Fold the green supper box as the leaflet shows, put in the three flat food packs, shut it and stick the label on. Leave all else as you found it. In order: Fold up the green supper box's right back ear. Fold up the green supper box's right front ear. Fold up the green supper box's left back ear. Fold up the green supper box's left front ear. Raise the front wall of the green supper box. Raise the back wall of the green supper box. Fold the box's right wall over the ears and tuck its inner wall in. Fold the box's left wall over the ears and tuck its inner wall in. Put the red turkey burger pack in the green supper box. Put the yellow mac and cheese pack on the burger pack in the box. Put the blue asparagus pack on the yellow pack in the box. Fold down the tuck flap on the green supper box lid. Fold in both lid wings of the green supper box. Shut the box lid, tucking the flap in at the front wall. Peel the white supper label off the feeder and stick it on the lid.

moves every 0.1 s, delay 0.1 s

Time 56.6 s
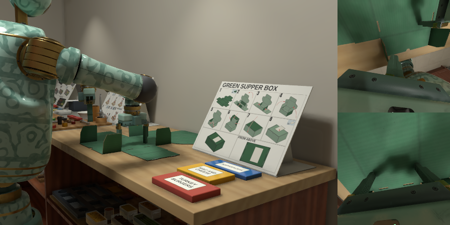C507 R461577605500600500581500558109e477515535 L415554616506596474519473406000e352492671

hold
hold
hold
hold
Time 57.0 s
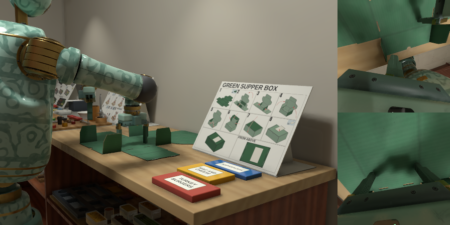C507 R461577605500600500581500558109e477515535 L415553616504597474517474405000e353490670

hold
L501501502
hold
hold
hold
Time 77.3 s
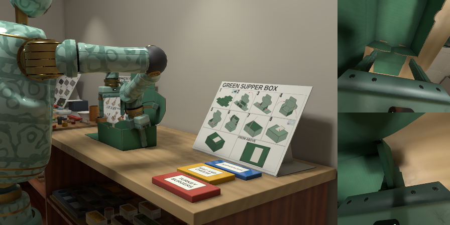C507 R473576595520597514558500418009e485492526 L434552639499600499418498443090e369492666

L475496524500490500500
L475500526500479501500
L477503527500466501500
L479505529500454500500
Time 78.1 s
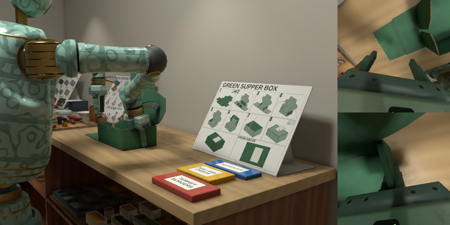C507 R473576595520597514558499418009e485492526 L416553663499600499502499400090e346489671

L490508526501458500500
L492506521500468500500
L495503512500482500500
hold
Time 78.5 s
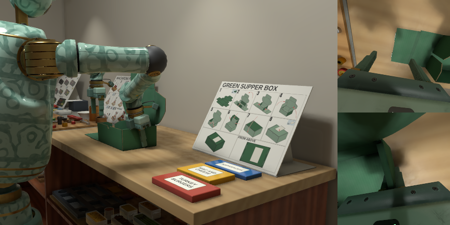C507 R473576595520597514558499418009e485492526 L411556673499600499556499417090e341488672

L501500500
L501500500500500500500
hold
hold
L499509503500502500460
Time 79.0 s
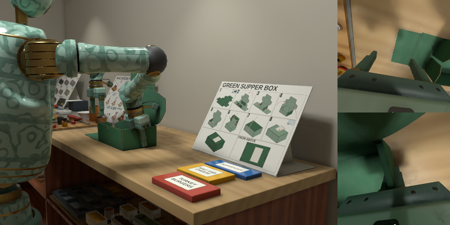C507 R473576595520597514558499418009e485492526 L411556673500600499558499418090e340488672

L497518506500503500460
L496527507500504500460
L497531507500506500460
L498531505500506500461
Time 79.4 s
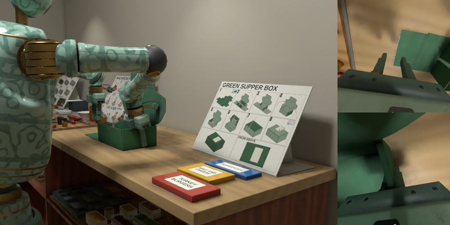C507 R473576595520597514558499418009e485492526 L410564676499600499553499415025e340492672

L499529502501504500500
L500523501501502500500
L501518500500501500500
L500513500
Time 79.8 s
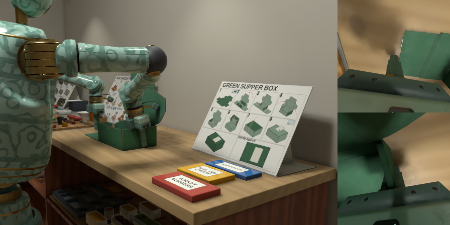C507 R473576595520597514558499418009e485492526 L409576677499600499549500413000e341498672

L500510500
L503505496
L506502493
L506502492
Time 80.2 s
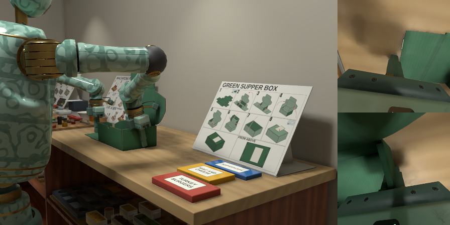C507 R473576595520597514558499418009e485492526 L410579676499600500549500413000e342499671

L505501493500500498500
L504497496502500492500e488495501
L504493496504499484500e471497500
L504492496505496474500e454502497
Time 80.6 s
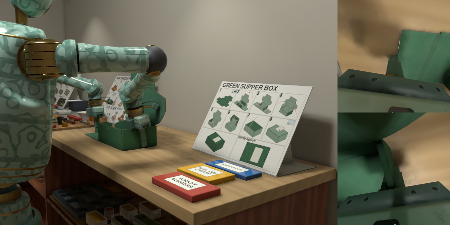C507 R473576595520597514558499418009e485492526 L411578675507600503549499413000e341499671

L504492495501492469500
L504494493483489473500
L504496492465489480500e477509494
R500506501 L505496494463496487500e494513497
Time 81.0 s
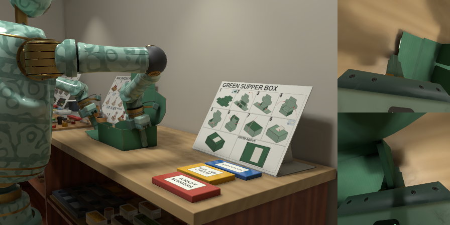C507 R473576595520597514558499419009e485492526 L411576673543590493555468423000e322500670

L506495493469505490500e508515500
L507495492472510491500e518518501
L508494492473511492500e524523500
L507489492477511492500e524524499
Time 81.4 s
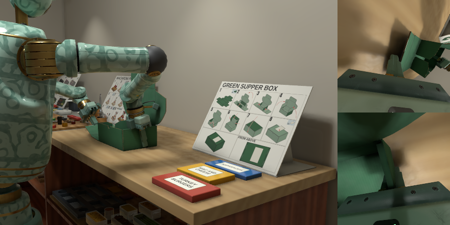C507 R473576595521597514558499419009e485492526 L413574671551574456546433442000e323506669

L507485490482512492500e522527496
L508479487489508495500e512522495
L510473485495503499500e500510496
L512480484e498506498
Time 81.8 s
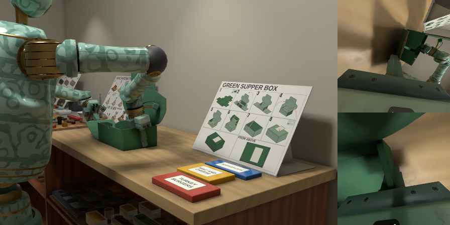C507 R473576595520597514558499419009e485492526 L416566666548553430531415457000e331516667

L514498482500500500500e502509497
L516508480501500500500
L516507479503500501500
L514494481504500503500
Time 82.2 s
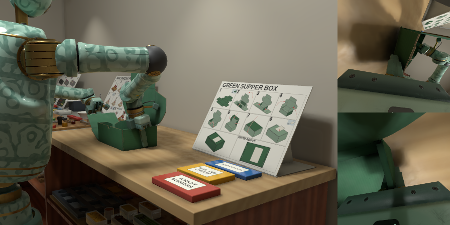C507 R473576595520597514558499419009e485492526 L422565658548554431531416456000e332519666

L512480484503500503500
L508480490502500502500
hold
L501498500
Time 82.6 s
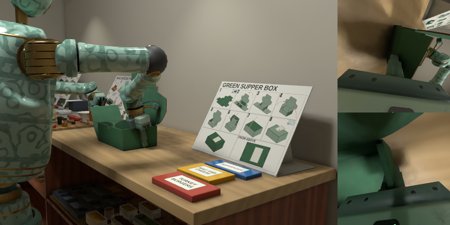C507 R473576595520597514558500419009e485492526 L426559652546559433534419452000e333517667

hold
hold
L501504499503500502540
L503506496506500504540
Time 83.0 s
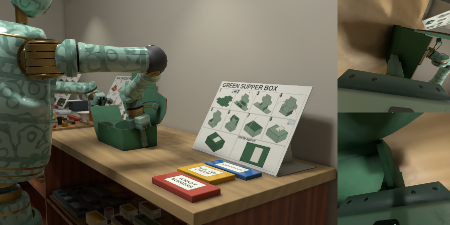C507 R473576595520597514558499419009e485492526 L426559652546559434535419452000e333517667

L513500483508500506540
L522493471509500507540
L523495469508500506500
L519500475507500505500
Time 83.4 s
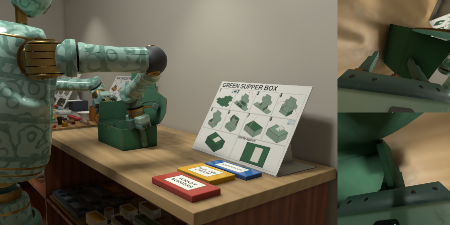C507 R473576595520597514558499419009e485492526 L431559645541569440540428444080e338515668

L513505482510500507500
L510509486514500510500
L506512492517500512500
L503514496517501513500
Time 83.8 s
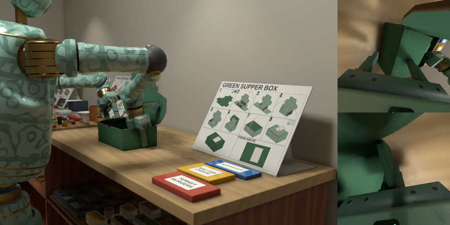C507 R473576595520597513558499419009e485492526 L437560637533582453548442434080e347513668

L501513499516501512500
L500512500516500511500
L500510501516500511500
L500508501515500512500
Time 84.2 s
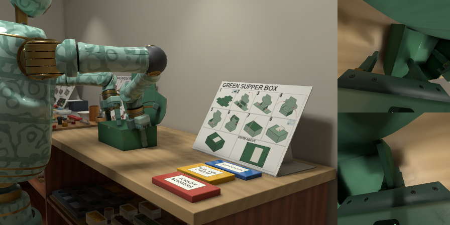C507 R473576595520597514558499418009e485492526 L438565636515596477555473421080e359509667

L500507501515500512500
L500506501515500509500
L503508504514500500500
L507512506512500491500
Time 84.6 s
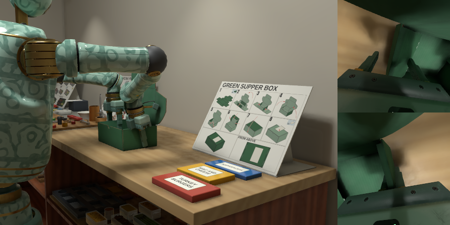C507 R473576595520597514558499418009e485492526 L438568636502600499557498418081e370504664

L509514508510500487500
L509512507509500487500
L506507504506500492500
hold
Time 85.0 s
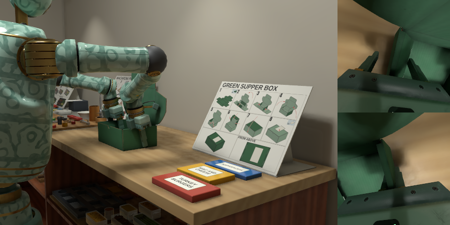C507 R473576595520597514558499418009e485492526 L442573638520597513557500418080e368508664

hold
L499501502500500500460
L498502504500500500460
L498502504500500500460
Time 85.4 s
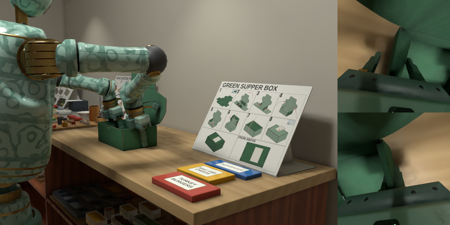C507 R473576595520597514558499419009e485492526 L442574639521597514557500418054e367509664

L498501504501500500460
hold
L498502503
L500503499500500501500
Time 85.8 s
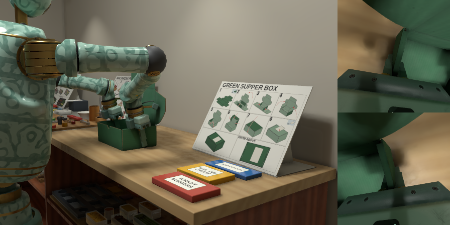C507 R473576596520597514558500418009e485492527 L441573640521597514557499418009e365509665

hold
hold
L501506499499500501508
L501510499
L501513499
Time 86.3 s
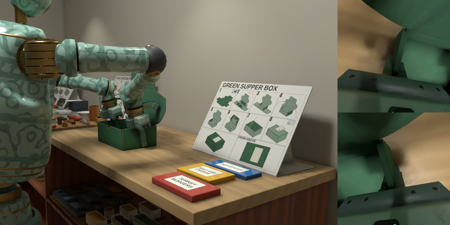C507 R473576596520597514558500418009e485492526 L441574640521597515557500418010e366509665

L501514499
L500513499
L500512499
L500512499
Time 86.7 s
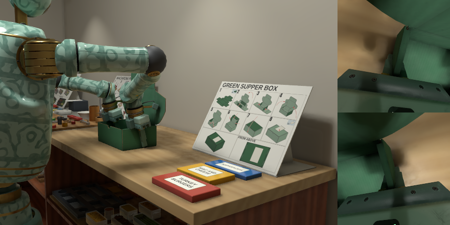C507 R473576596520597514558500418009e485492526 L441576640520597514557500418010e366511664

L501512499
hold
hold
hold
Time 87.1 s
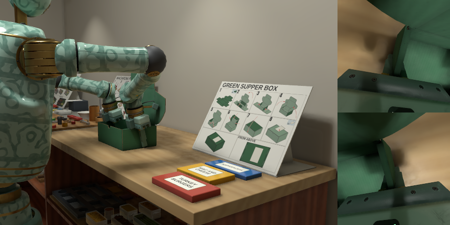C507 R473576596520597514558500418009e485492526 L441577640520597514557500418010e366511664

hold
R502500499500500499540 L501506499500500499531
R501493498500500499540 L500499499
R498482496500500499540 L498488498
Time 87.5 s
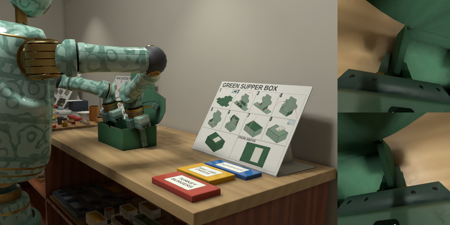C507 R473575595520597514558500418029e485492526 L441577640519597513557500418038e366511664

R493471494500500500540 L495476495
R491460490500500500540 L492465493
R492455485500500500527 L490458493500501499500
R499459476 L488455495500505499500
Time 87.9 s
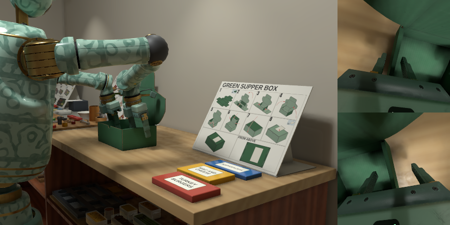C507 R471562592521597514558500418107e486484523 L438565638521597514557500418041e365506666

R507466466 L486455497500513500500
R515479458499495500500 L483457501500528499500
R520491453498490500500 L481458504500541498500
R521497451496484501500 L479459508500547498500
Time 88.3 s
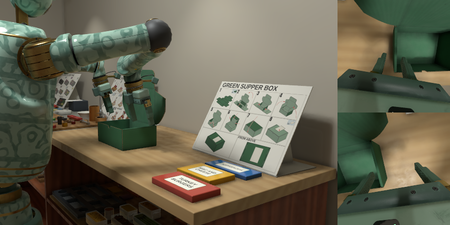C507 R475549577520597515562499421110e488474507 L432546638526596507530499405041e357496669

R520500450495478501500 L478460510499549498500
R518502450495475501500 L477460512499549497500
R516503449495474501500 L477461511499548497500
R516503448495474501500 L480465510500543497500
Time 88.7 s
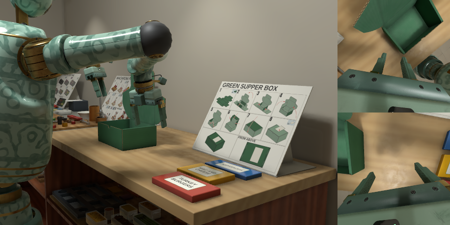C507 R483549556514598515584496445110e488479481 L423529643528595486460498408041e341493672

R517504448495475500500 L484470508500536498500
R516504449495475500500 L488477506499528499500
R516504449495475501500 L491484505499520499500
R516504448495475501500 L495492503500511499500
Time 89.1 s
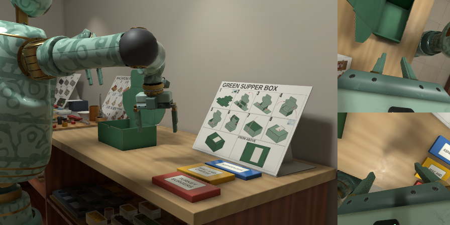C507 R489551534508599513598494480110e479486458 L416517646520594472422499438041e338490672

R516503448495474501500 L498497501
R516503448495474500500
R516504449495475500500
R516504448495475500500
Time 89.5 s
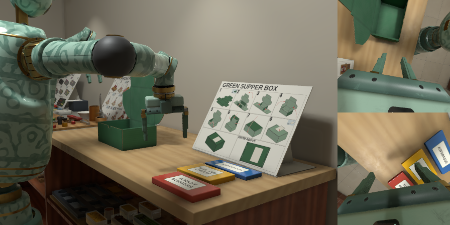C507 R496552512504600508598495519110e467491442 L416516647519594471418499443041e338489672

R516504448495475501500e477509482
R516507449495477501500e479511486
R516511452496480500500
R515516460497488500500
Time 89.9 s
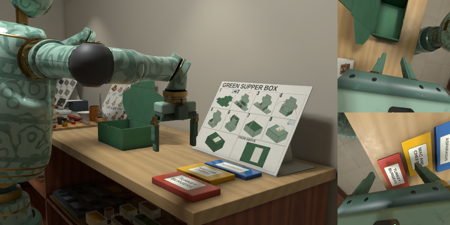C507 R503554490500600502585498552110e457495434 L416516647519594471418499443041e338489672

R513520469
R510520480
R506516488
R502509494
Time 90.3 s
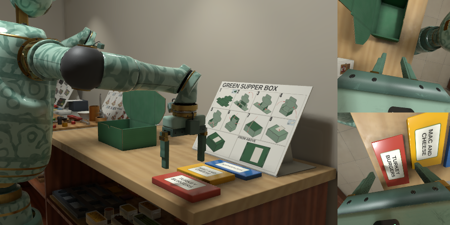C507 R508562478500600500582500558110e453497431 L416516647519594471418499443041e338489672

R500503498500500499500
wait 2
R500499500
hold
R499498500 L499499499
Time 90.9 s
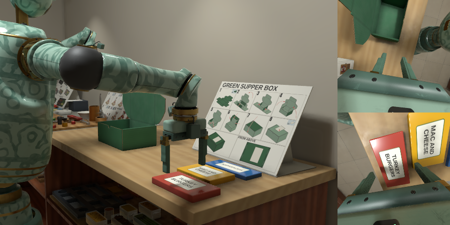C507 R508564477501600500582499558110e453497431 L416516647519594471418499443041e338489672

hold
hold
hold
R500510498
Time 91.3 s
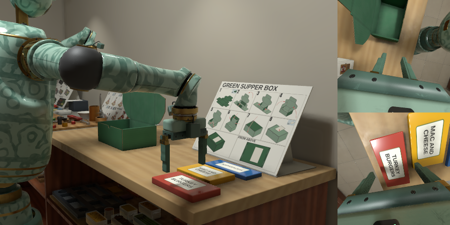C507 R508563477501600501582499558110e453497431 L415516647519594471418499443041e338489672

R500520497
R500524497
R499524499
R499521499
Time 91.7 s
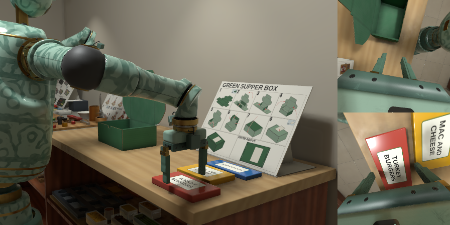C507 R508572476500600500582500558110e454497432 L415516647519594471418499443041e338489672

R500515499
R498514498
hold
R498512498
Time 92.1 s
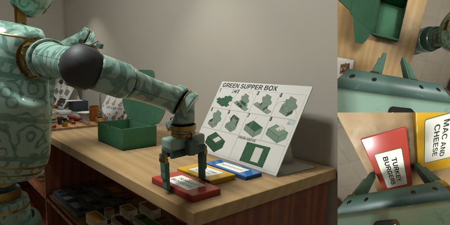C507 R508574477505600503581495558109e453497431 L415516647520594471418500443041e338489672

hold
R498511498496500506497
L502500499
R497511497497500506497
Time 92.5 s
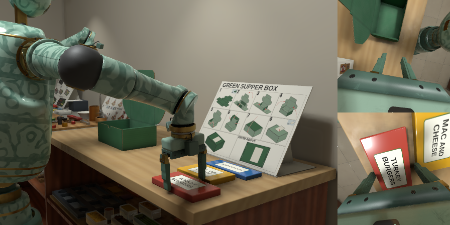C507 R508574477506600503581494558106e453497431 L415516647520594471418500443041e338489672

hold
R496511497496500506497
hold
R496511496496500506497
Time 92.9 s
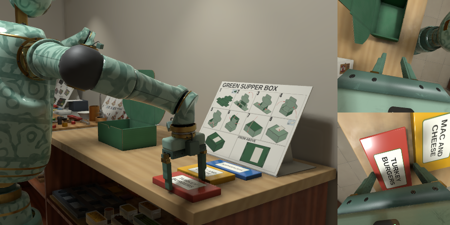C507 R509574477506600503581493558102e453497431 L415516647519594471418499443041e337489672

hold
R495511496496500506497
hold
R495511496497500507497
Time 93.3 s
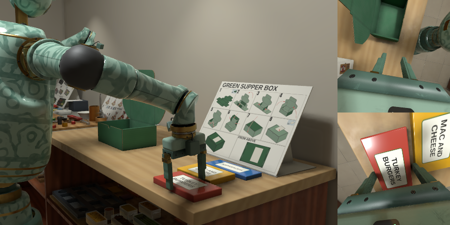C507 R509574478506600503581493558099e453497431 L415516647519594471418499443041e337489672

hold
R495512495496500506497
hold
R494511495496500506497
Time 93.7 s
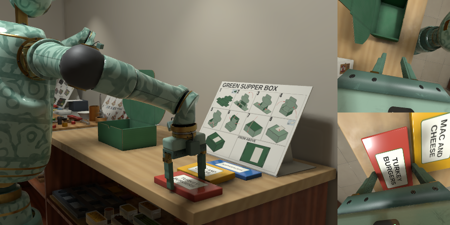C507 R509574478506600504581493558095e453497431 L415516647519594471418499443041e337489672

hold
R494510495
R494504496
R494494498
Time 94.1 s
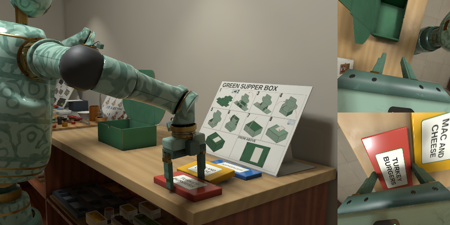C507 R509574478506600503582493558095e453497431 L415516647519594471418499443041e337489672

R494480502497499505497
R493466509e500499500
R490460521499500502500e504500503
R488462532
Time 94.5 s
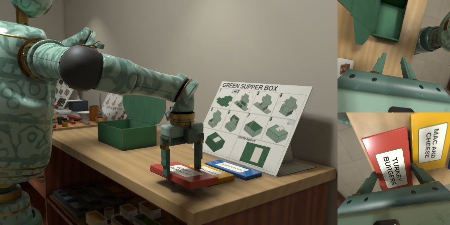C507 R506565480501600501582498558094e453497431 L415516646519594471418499443041e338489672

R486473542
R484484548
R483489551
R483491551
